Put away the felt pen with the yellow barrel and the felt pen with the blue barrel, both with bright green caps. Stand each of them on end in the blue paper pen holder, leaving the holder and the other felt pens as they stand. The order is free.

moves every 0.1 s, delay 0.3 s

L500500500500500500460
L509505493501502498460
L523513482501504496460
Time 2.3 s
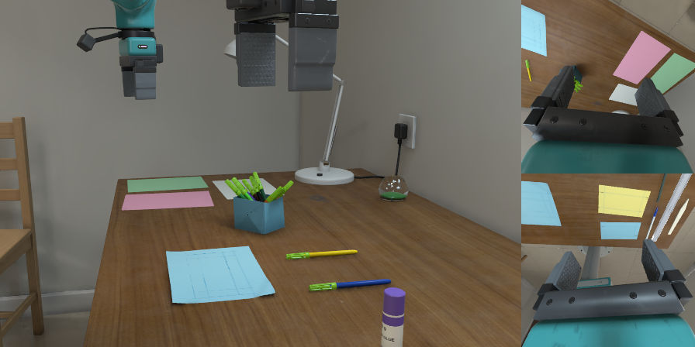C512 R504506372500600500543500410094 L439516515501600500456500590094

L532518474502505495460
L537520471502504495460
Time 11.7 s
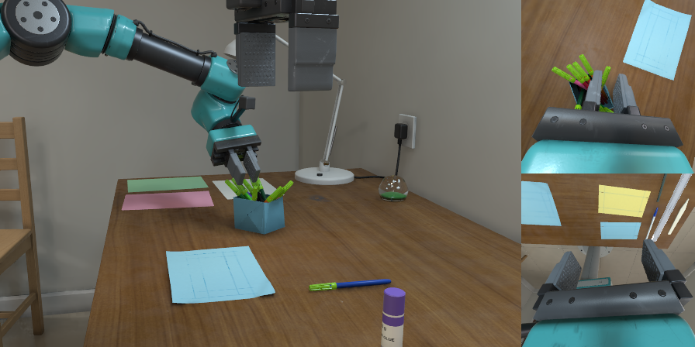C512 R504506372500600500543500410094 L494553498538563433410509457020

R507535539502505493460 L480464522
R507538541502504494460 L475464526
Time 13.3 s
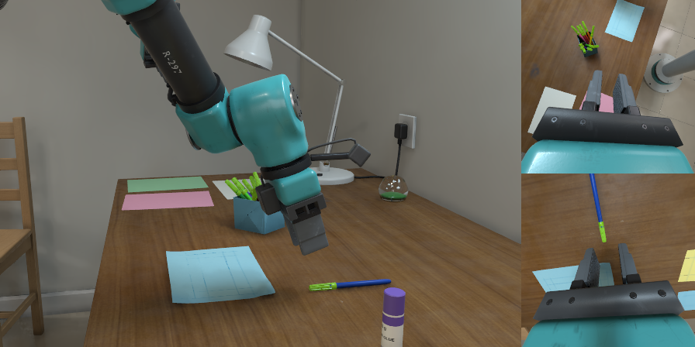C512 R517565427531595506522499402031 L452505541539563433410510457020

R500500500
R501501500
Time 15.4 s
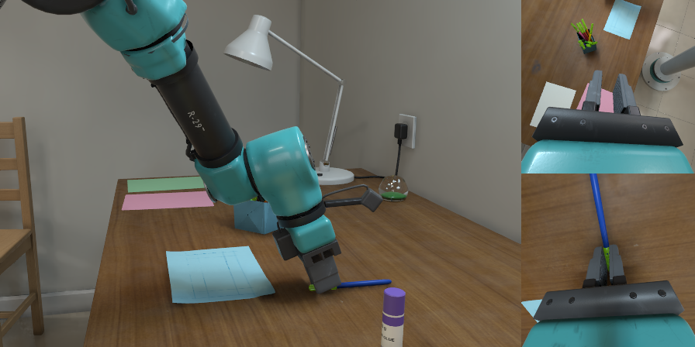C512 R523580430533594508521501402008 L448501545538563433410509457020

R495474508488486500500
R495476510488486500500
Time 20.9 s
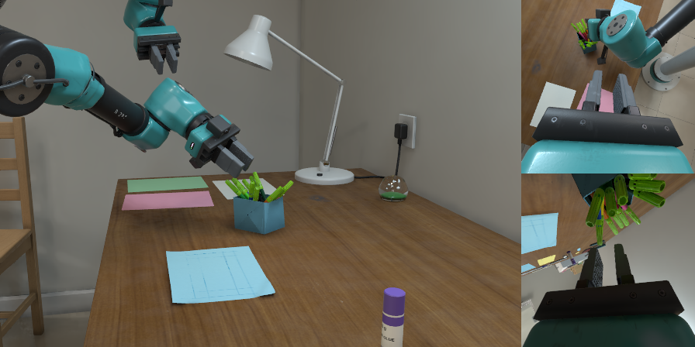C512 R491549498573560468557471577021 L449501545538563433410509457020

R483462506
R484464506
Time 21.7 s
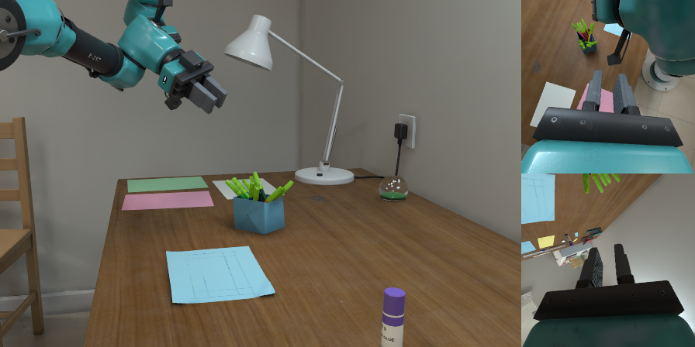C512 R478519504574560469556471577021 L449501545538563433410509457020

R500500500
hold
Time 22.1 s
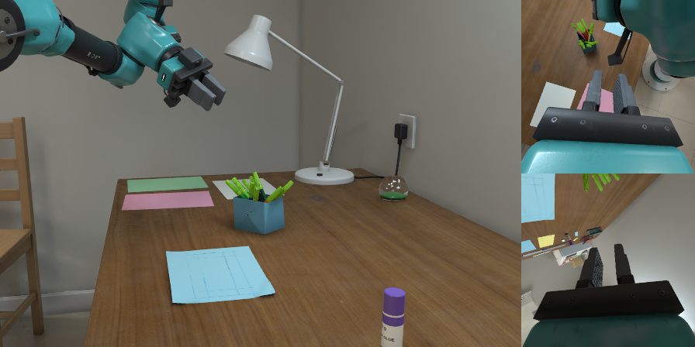C512 R478518504574560468557471577021 L449501545538563433410509457020

hold
hold
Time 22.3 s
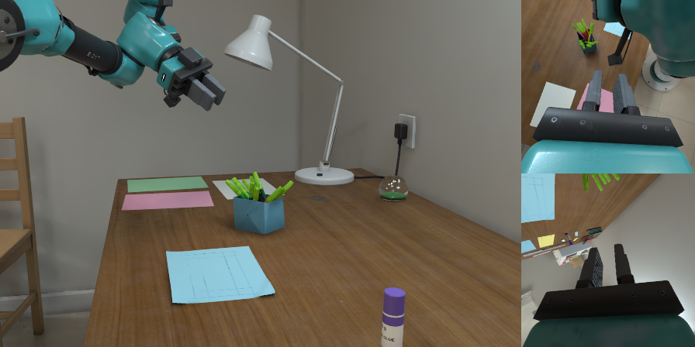C512 R478518504574560468557471577021 L449501545538563433410509457020

hold
hold
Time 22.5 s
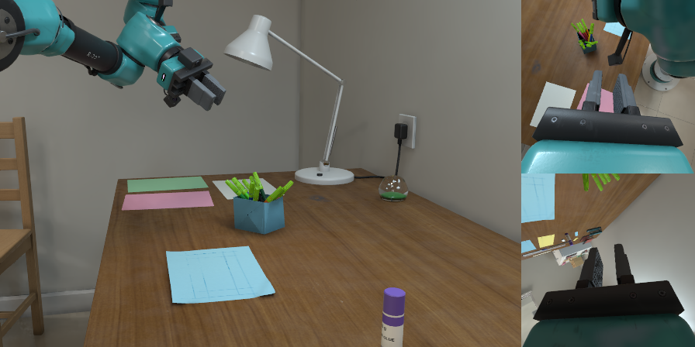C512 R478518504574560468557471577021 L449501545538563433410509457020

done
